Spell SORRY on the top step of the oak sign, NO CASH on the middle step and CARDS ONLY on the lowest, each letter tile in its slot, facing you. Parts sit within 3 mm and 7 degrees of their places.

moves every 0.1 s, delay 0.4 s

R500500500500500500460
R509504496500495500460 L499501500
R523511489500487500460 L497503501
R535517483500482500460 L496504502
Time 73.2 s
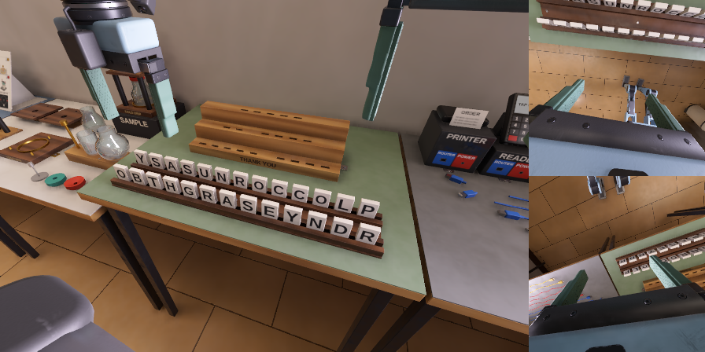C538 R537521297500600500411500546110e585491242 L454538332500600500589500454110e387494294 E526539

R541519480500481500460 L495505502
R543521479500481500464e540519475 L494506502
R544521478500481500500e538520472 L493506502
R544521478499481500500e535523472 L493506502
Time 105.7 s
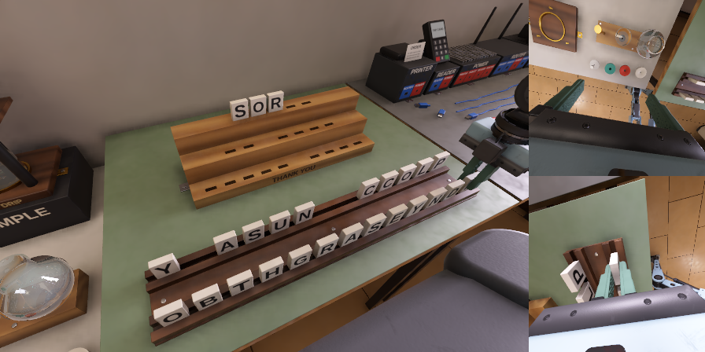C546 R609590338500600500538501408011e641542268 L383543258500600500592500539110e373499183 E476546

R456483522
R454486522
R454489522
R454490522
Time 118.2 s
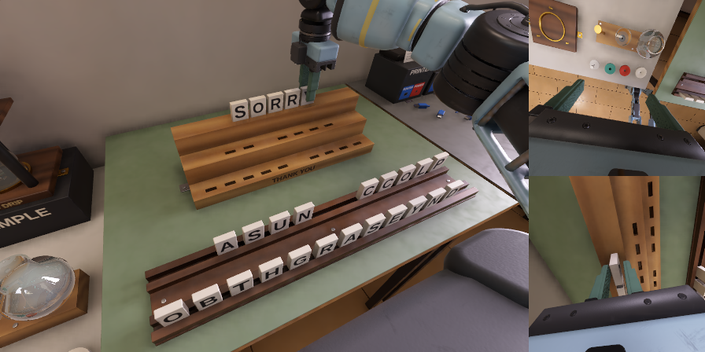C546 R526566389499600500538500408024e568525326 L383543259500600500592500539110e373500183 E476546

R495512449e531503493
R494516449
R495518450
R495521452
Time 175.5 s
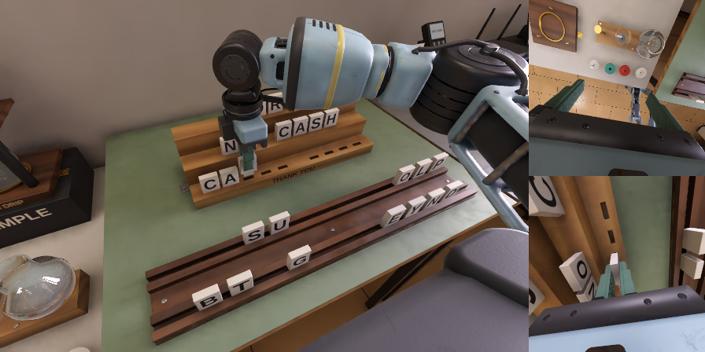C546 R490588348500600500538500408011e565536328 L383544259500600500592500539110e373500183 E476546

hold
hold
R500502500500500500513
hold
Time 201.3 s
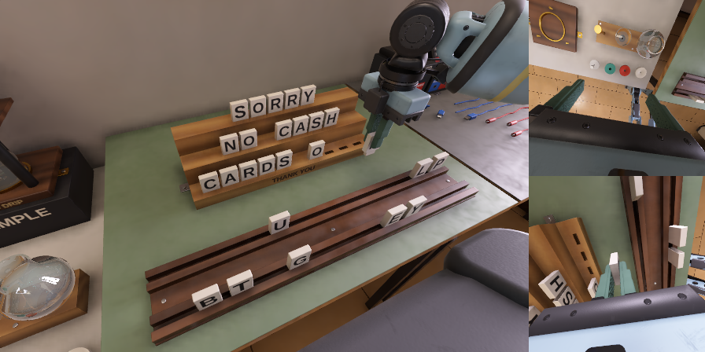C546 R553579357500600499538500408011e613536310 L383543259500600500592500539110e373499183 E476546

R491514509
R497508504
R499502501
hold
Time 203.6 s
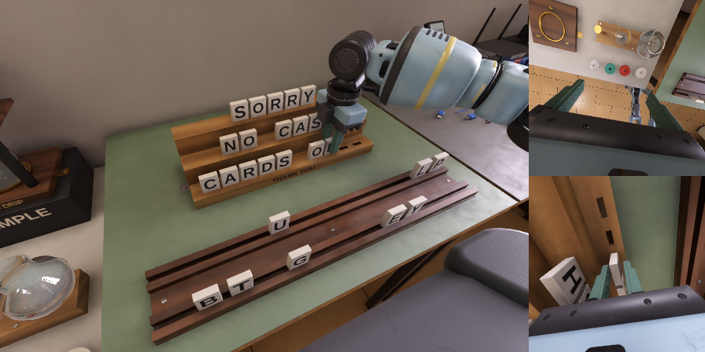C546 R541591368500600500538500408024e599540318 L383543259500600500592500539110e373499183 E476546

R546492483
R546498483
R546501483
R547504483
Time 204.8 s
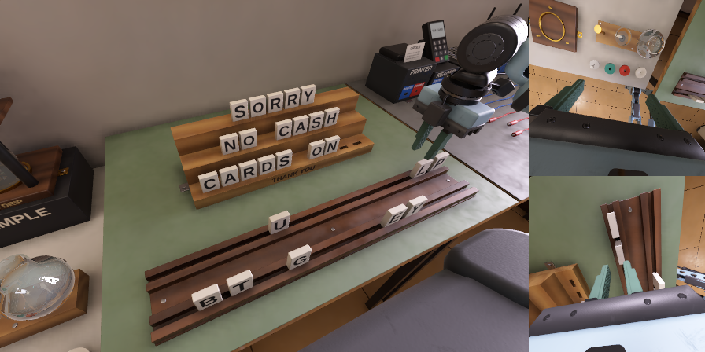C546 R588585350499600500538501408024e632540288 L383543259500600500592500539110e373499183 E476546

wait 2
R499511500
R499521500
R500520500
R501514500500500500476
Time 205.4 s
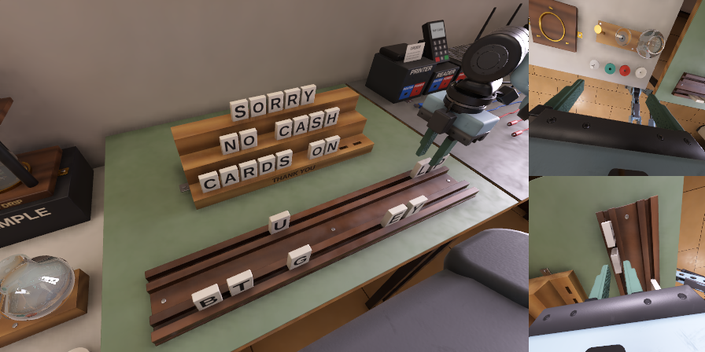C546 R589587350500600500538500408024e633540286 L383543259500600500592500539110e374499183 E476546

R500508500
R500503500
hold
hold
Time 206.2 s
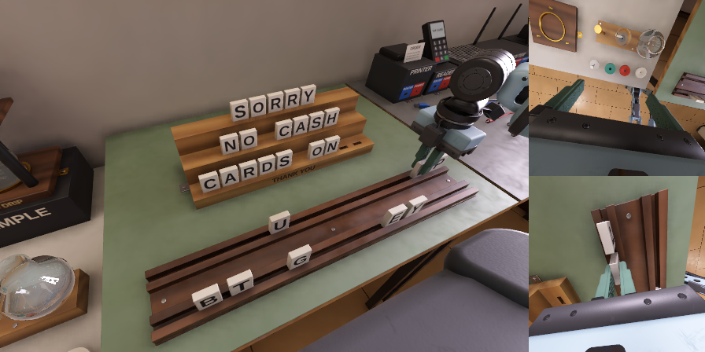C546 R589595350500600500538500408011e633541286 L383543259500600500592500539110e374499183 E476546

R456486525
R455492527
R454499526
R455501526
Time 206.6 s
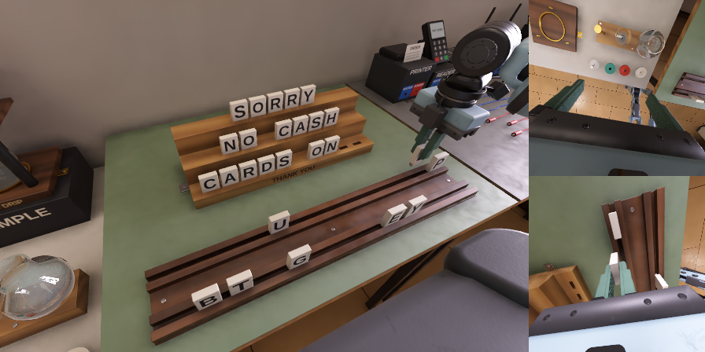C546 R581584355499600500538500408011e628539294 L383543259500600500592500539110e373499183 E476546

R460506523e465497527
R466509519
R478511513
R488512507
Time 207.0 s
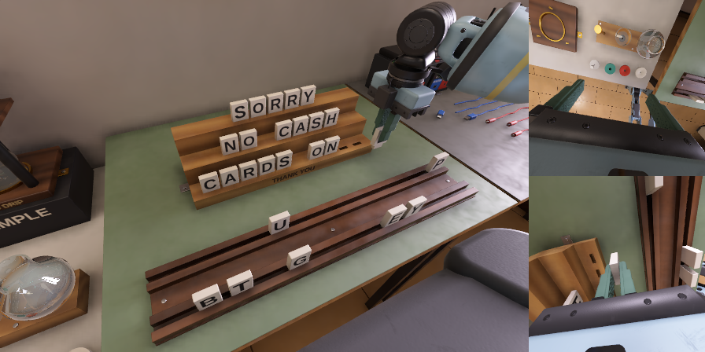C546 R562582367500600500538500408011e612538310 L383543259500600500592500539110e373499183 E476546

R496508502
hold
hold
hold
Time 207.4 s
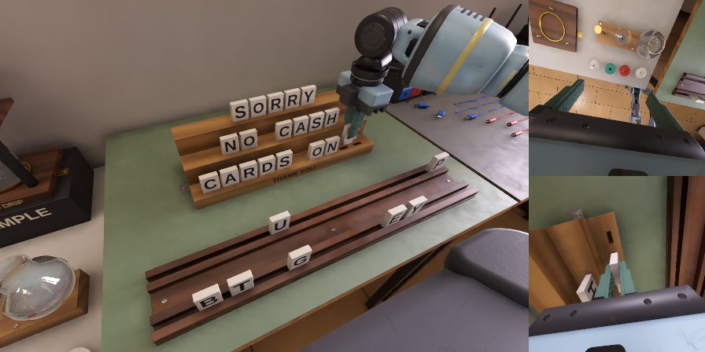C546 R551587373500600500538500408011e603538316 L383543259500600500592500539110e374499183 E476546

R500505500
R500510501
R501513500
R500513500
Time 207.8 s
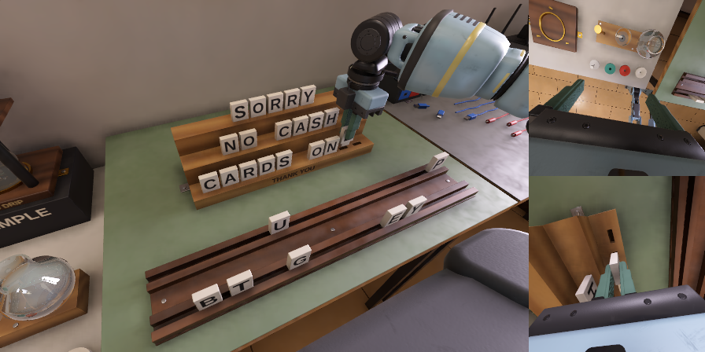C546 R551587373500600500538500408011e603538316 L383543259500600500592500539110e373499183 E476546

R500509500
hold
hold
R500501500500500500513
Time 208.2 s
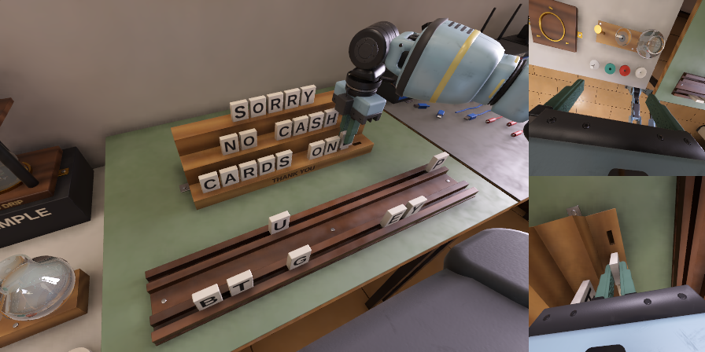C546 R551592373500600500538500408011e603540316 L383543259500600500592500539110e373499183 E476546

hold
hold
hold
hold
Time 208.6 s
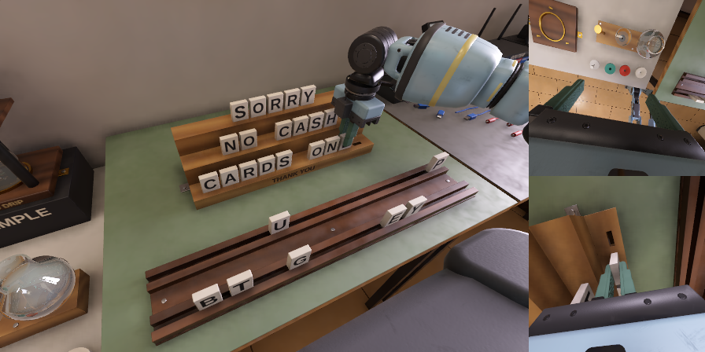C546 R551593373499600500538500408015e603540316 L383543259500600500592500539110e373499183 E476546

hold
R500483499
R502467496
R508465482
R515473467e526490483
R520483457e535494475
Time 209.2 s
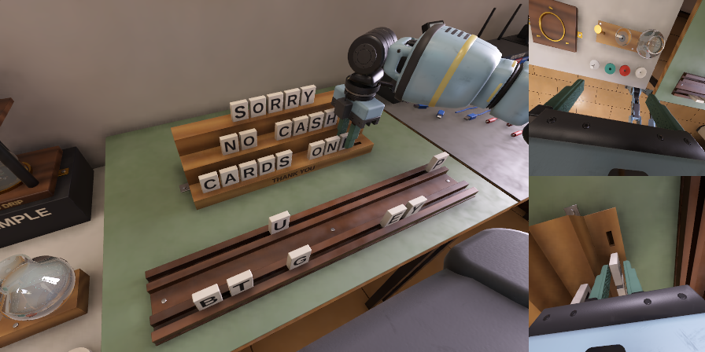C546 R551590373500600500538500408024e603540316 L383543259500600500592500539110e373499183 E476546

R522492453e535500472
R522499451e535504469
R522503451
R522508451
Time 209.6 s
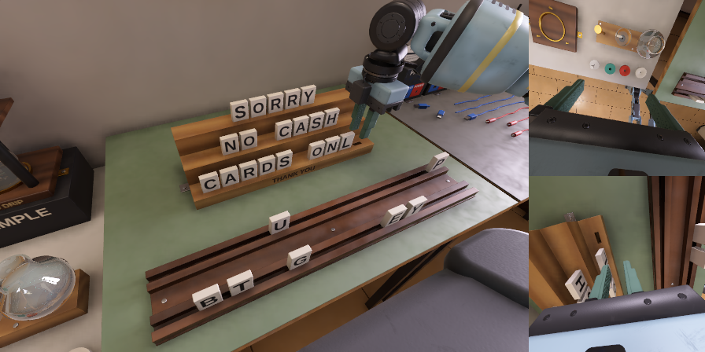C546 R556578360499600501538501408024e613536309 L383543259500600500592500539110e373499183 E476546

R521511452
R518513458
R515514466
R511515477
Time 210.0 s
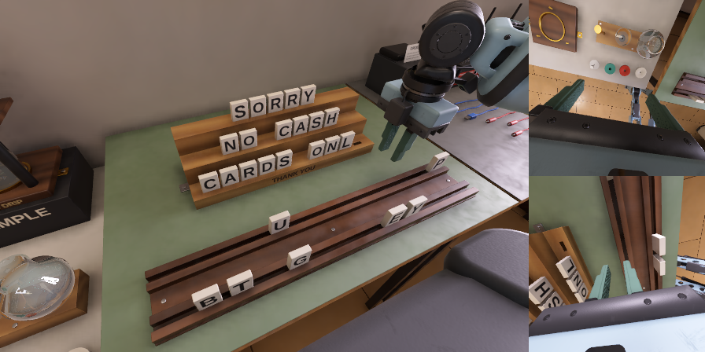C546 R566579339500600501538501408024e628538294 L383543259500600500592500539110e374499183 E476546

R506514487
R502508494
hold
R500500500
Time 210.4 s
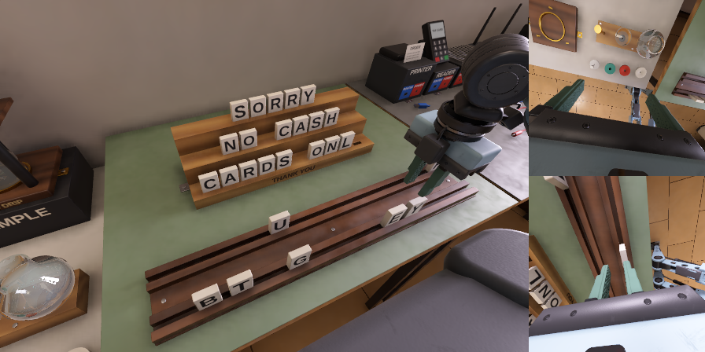C546 R572585324500600501538501408024e636540281 L383543259500600500592500539110e373499183 E476546

hold
R500502500
R500511500
R500520500
R500520500
R500514500500500500476
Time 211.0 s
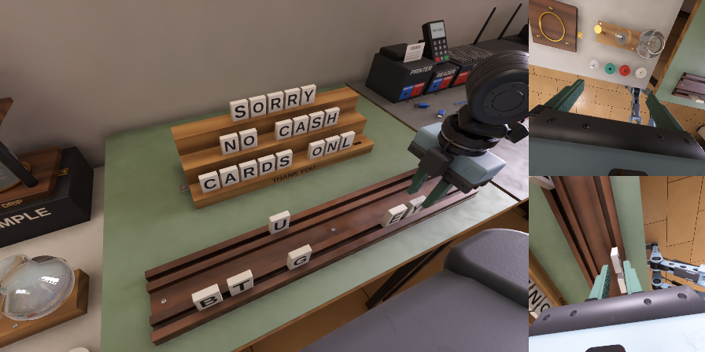C546 R573587323500600501538501408024e636540280 L383543259500600500592500539110e373499183 E476546

R500508500
hold
hold
hold
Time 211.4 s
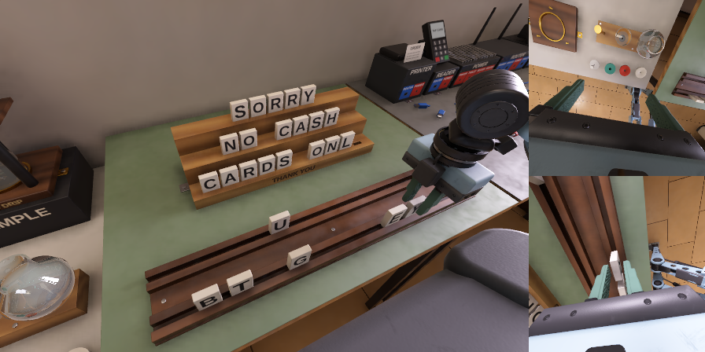C546 R573594323500600500538500408024e637541279 L383543259500600500592500539110e373499183 E476546

hold
R500485501
R499470504
R497468520
R495475538
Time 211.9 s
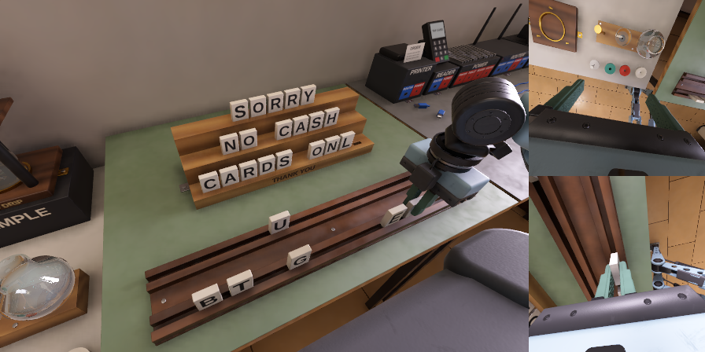C546 R573595323500600500538500408011e637541279 L383543259500600500592500539110e374499183 E476546

R493485549
R492493551e478495533
R491497551e477493532
R489499552
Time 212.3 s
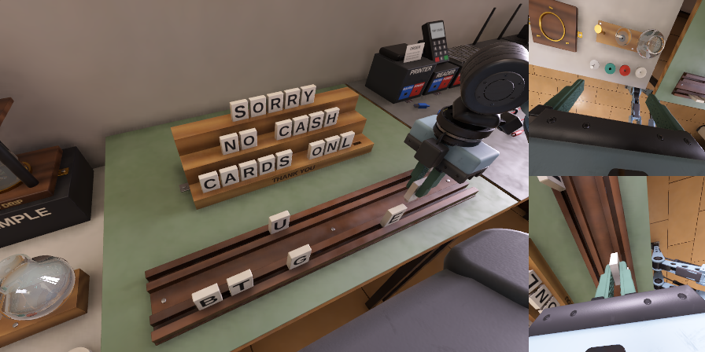C546 R572583331500600500538500408011e633540286 L383543259500600500592500539110e373499183 E476546

R488503552
R487505550
R487508544
R488510537
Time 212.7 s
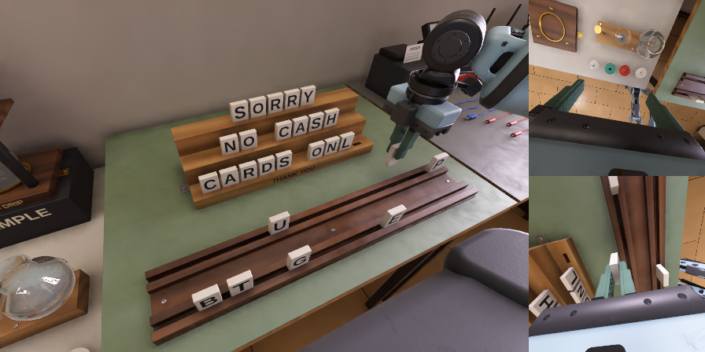C546 R568581354499600499538500408011e622537301 L383543259500600500592500539110e373499183 E476546

R491511526
R494511516e487499509
R498507507
hold
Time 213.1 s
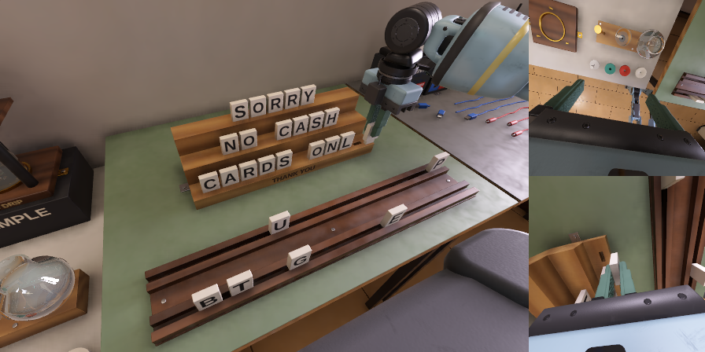C546 R563584373499600499538500408011e609538312 L383543259500600500592500539110e374499183 E476546

hold
hold
R499506500
R499511500
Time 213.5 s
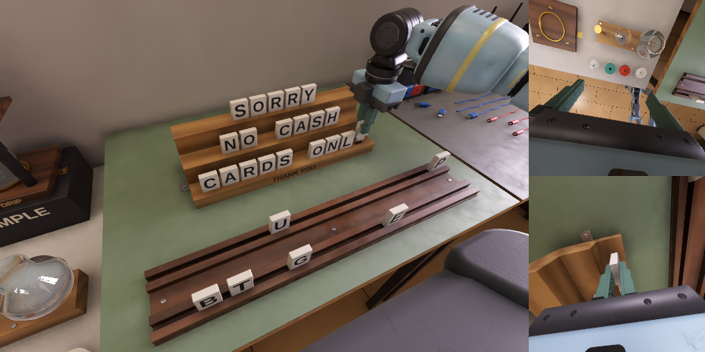C546 R561586377500600500538500408011e606537314 L383542258500600500592500539110e374499183 E476546

R500514500
R500514500
R500509500
hold
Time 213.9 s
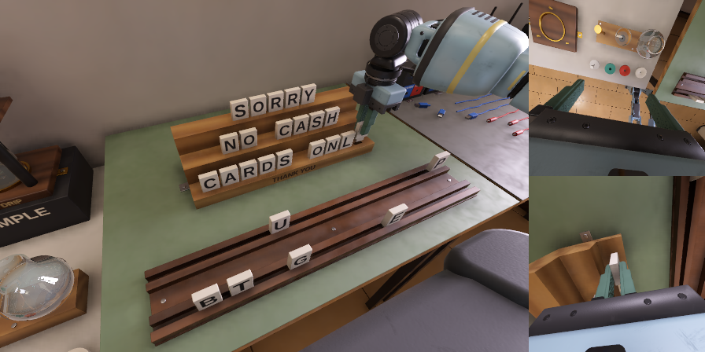C546 R561588377500600500538500408011e606538314 L383542258500600500592500539110e374499183 E476546

hold
R500501500500500500513
hold
hold
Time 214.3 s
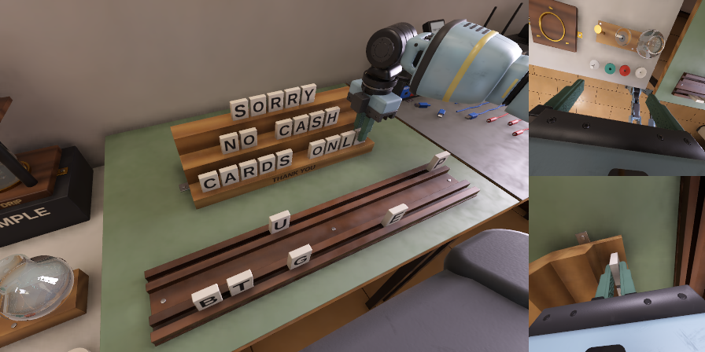C546 R561592377499600500538500408011e606539314 L383542258500600500592500539110e374499183 E476546

hold
hold
hold
R500486500
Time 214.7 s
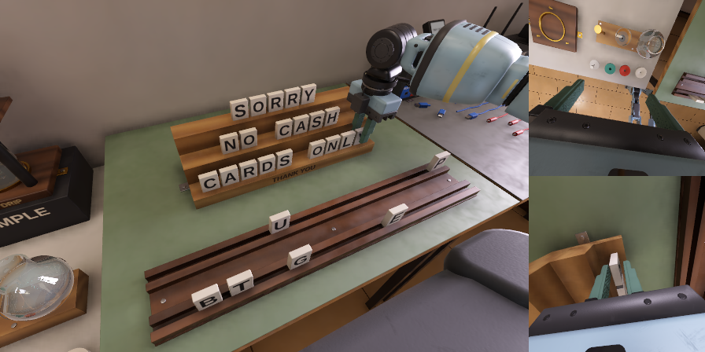C546 R561592377499600500538500408024e606539314 L383542258500600500592500539110e374499183 E476546

R500471500
R501462497
R503459493
R507460487
R511464480e515488490
R516472472e521490483
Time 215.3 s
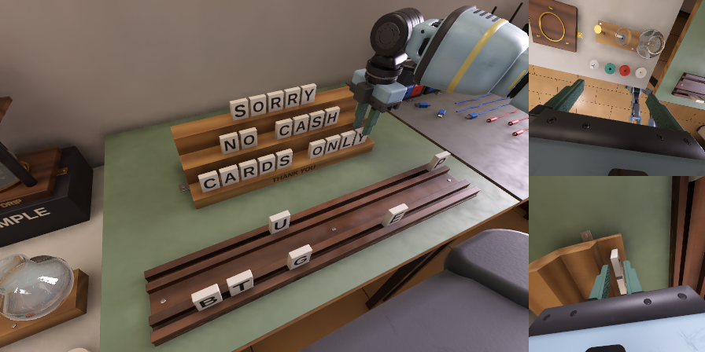C546 R561582376499600500538500408024e606536314 L383542258500600500592500539110e374499183 E476546

R517479467
R517488467
R515493471
R511498478
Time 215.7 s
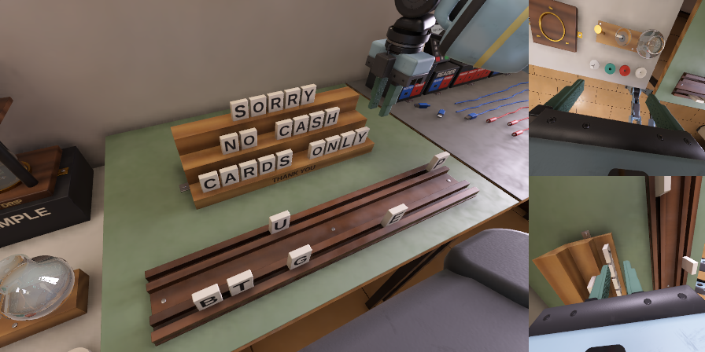C546 R566567368499600501538501408024e612532309 L383543259500600500592500539110e374499183 E476546

R508500485
R504500493
R501500498
hold
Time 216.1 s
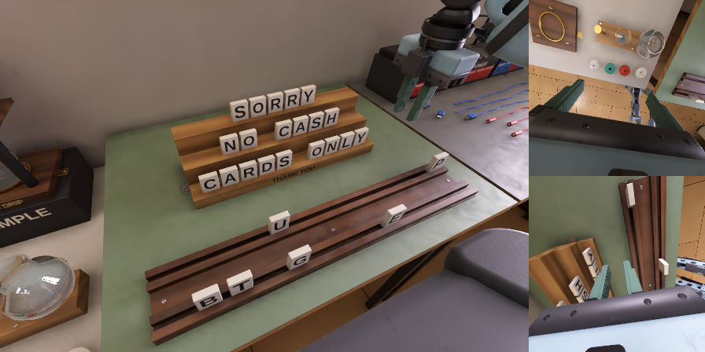C546 R572563355499600501538501408024e621533301 L383543259500600500592500539110e373499183 E476546

hold
hold
hold
hold
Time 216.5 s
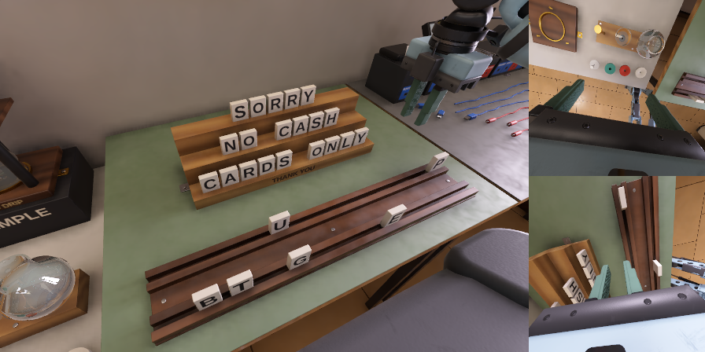C546 R573563353499600500538501408024e623534300 L383543259500600500592500539110e373499183 E476546

hold
hold
hold
hold
